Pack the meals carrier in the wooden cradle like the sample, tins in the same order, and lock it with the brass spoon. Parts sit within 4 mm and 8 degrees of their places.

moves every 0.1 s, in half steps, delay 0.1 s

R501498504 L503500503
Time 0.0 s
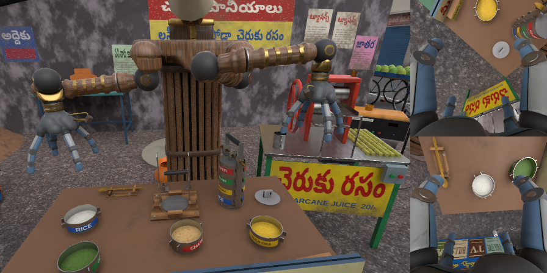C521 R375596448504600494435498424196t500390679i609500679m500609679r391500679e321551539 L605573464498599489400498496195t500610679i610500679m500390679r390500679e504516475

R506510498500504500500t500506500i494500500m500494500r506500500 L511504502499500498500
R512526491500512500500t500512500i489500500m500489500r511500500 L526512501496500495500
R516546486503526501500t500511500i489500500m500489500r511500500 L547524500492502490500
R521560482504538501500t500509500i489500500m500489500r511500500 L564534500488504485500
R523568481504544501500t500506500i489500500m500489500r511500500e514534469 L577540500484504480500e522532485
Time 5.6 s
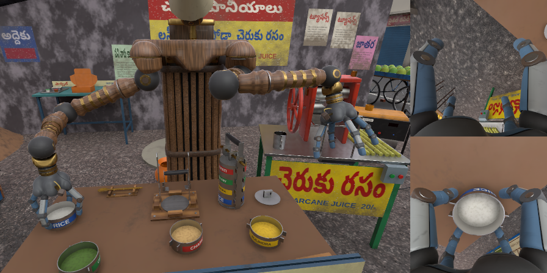C521 R359653444500600500400500497129t500426679i574500678m500574678r426500678e327580544 L639590462525591468403526499195t500610679i610500679m500390679r390500679e521531467

Rt500505500i495500500m500495500r505500500
Rt500505500i495500500m500495500r505500500
Rt500505500i495500500m500495500r505500500
Rt500505500i495500500m500495500r505500500
Rt500499500i500500501m500495500r505500500
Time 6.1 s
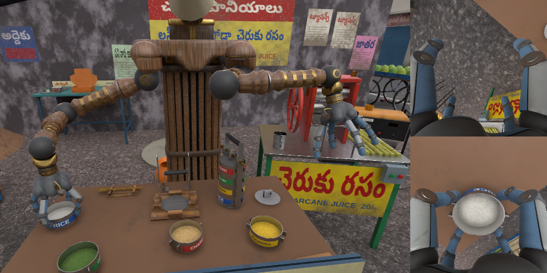C521 R359653444500600500400500497113t500433679i567500679m500566679r434500679e327580544 L639590462525591468403526499195t500610679i610500679m500390679r390500679e521531467

Rt500502500i496500500m500496500r504500500
Rt500508499i487500498m500488498r511500498
Rt500515498i479500496m500481497r519500497
R503486501t500516497i477500495m500479496r522500496
R503468501m500479496
R503446503e492474490
R508426505e490464489
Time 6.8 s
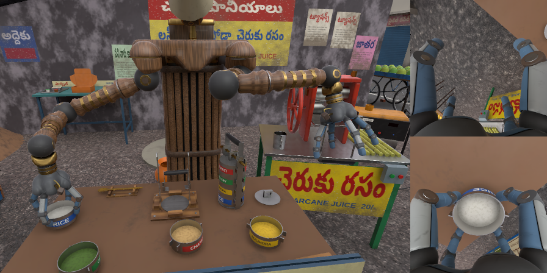C521 R359649444500600500400500497110t500435679i565500678m500564678r436500678e326577543 L639590462525591468403526499195t500610679i610500679m500390679r390500679e521531467

R517414506500496500500e490460484
R529408509500486500500e491458480
R537414508500474500500e492458477
R539426509502464499500e494460477
R540436511502458499500e496460476
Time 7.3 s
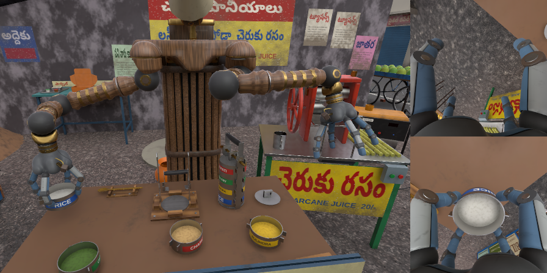C521 R366627445500600500402500482110t500435679i565500678m500564678r436500678e323565540 L639590462525591468403526499195t500610679i610500679m500390679r390500679e521531467

R543440512500456500500e496462478
R547442513500456500500e499468475
R550446514502458499500e500470472
R552448513501458497500e499452473
R552448513499456498500e497430475
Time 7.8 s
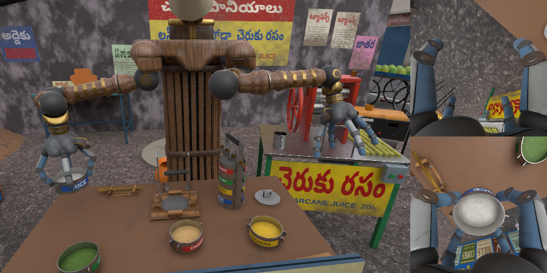C521 R378612448500600500418500443110t500435679i565500678m500564678r436500678e322554535 L639590462525591468403526499195t500610679i610500679m500390679r390500679e521531467

R554450514500456500500e500438472
R557452516500458500500
R557454516502458499500
R557454516502456499500
R559458515499456498500e513478461
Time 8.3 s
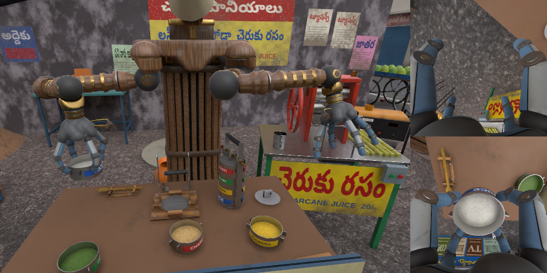C521 R393599451500600500448500414110t500435679i565500678m500564678r436500678e324543526 L639590462525591468403526499195t500610679i610500679m500390679r390500679e520531467

R559458515499458498500e513446465
R561458516500458500500i478499496r521499496e516432462
R562460518500456500500e517458460
R564464517502456499500e521484452
R561464516500458500500e525482451
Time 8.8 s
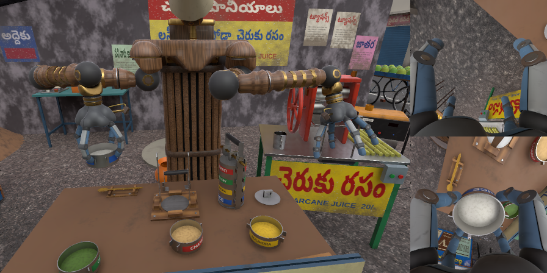C521 R410589455500600500489500401110t500435679i565500679m500564678r436500678e328531516 L640590462525591468403526499195t500610679i610500679m500390679r390500679e520531467

R563466515500458500500e525482451
R564466517501456497500e528488449
R566466518501456497500
R566470518500458500500
R566472517500458500500
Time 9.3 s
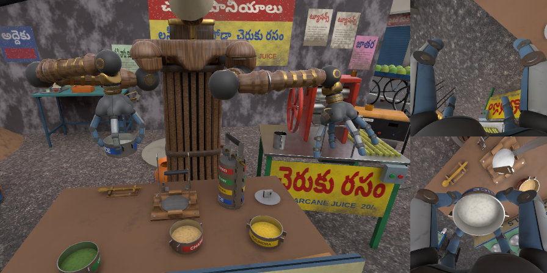C521 R427581459500600500531500405110t500435679i565500678m500564678r436500678e336527502 L639590462525591468403526499195t500610679i610500679m500390679r390500679e520531467

R566472518500456500500e540478447
R568474518500456500500e541450455
R568478518500458500500e546450456
R568480518499458498500e548478451
R569482520501456497500e552498445
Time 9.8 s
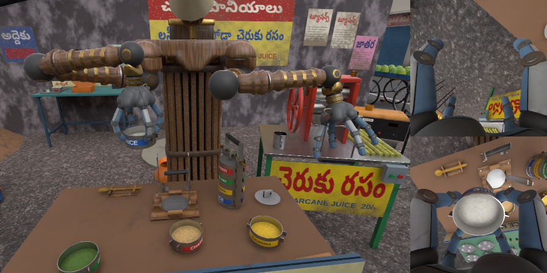C521 R445575463499600500567500426110t500435679i565500678m500564678r436500678e348517488 L639590462525591468403526499195t500610679i610500679m500390679r390500679e520531467

R571488519500456500500e555502442
R570492517500458500500e560506442
R571502519500464500500e561506446
R569516520499474498500e559512451
R557528516499486498500e548516461
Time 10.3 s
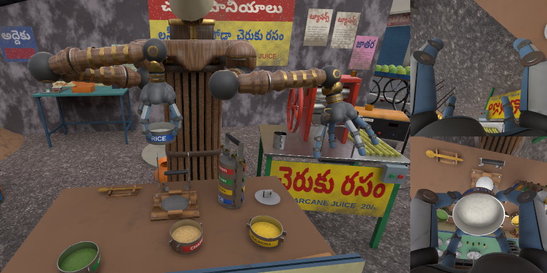C521 R465574467500600500590500457110t500435679i565500678m500564678r436500678e364518473 L639590462525591468403526499195t500610679i610500679m500390679r390500679e520531467

R534534511e530516476
R515526507
hold
R499498503500500500500
hold
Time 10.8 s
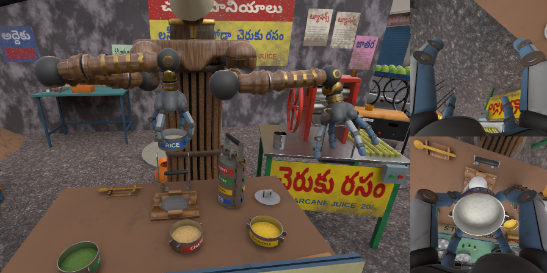C521 R471581468500600500592500460110t500435679i565500678m500564678r436500678e368520470 L639590462525591468403526499195t500610679i610500679m500390679r390500679e520531467

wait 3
R499498504
hold
hold
R501498502
Ri478498496m501479496
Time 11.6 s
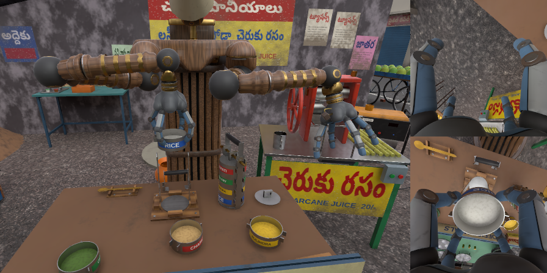C521 R471581469500600500592500460110t500435679i565500678m500564678r436500678e368521470 L639590462525591468403526499195t500610679i610500679m500390679r390500679e520531467

R501498502
R501512502
R500530500
R501542502
R501546502
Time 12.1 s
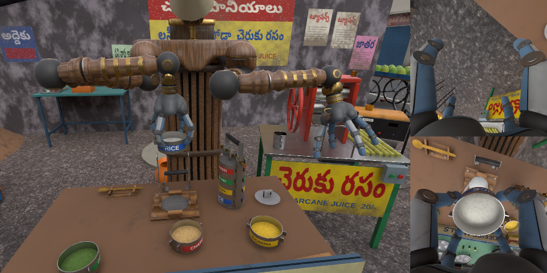C521 R471586468500600500592500460110t500435679i565500679m501564678r436500678e368525469 L640590462525591468403526499195t500610679i610500679m500390679r390500679e520531467

R501546502
R501550504e497530497
R501558504e501530497
R501566504e501538497
R499576504m499479496r520498496e499548498
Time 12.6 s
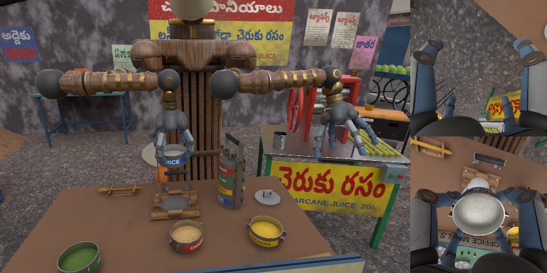C521 R471603468500600500592500460110t500435679i565500679m501564678r436500678e367534468 L640590462525591468403526499195t500610679i610500679m500390679r390500679e520531467

R501584502e499554498 Le502500499
R501588502e500558500
R501590504e503558501
R501588504e505558502
R501586504e503550503
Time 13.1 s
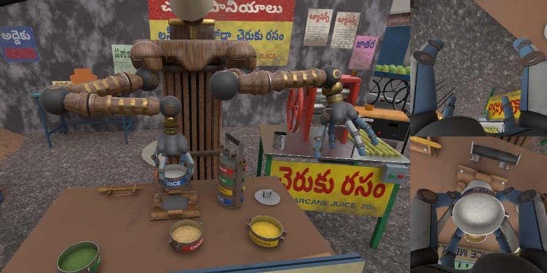C521 R471628468500600500592500460109t500434679i565500679m500563678r436500678e368550468 L639590462525591468403526499195t500610679i610500679m500390679r390500679e520531467

R499580503
R501570502
R501548504
R501528504
R501516502
